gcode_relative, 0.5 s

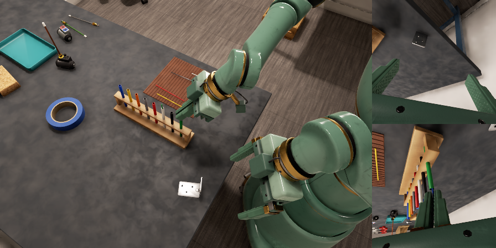R 507 -125 135, 62 0 -78, 0 100 0, 4. L 392 88 192, 48 0 -88, 0 100 0, 110. Camera 517 250 705, -3 -52 -86, -100 4 1

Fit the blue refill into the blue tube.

T1 G91 G1 X0.0 Y-0.1 Z14.9 A0.0 B0.0 C0.0 S0.0
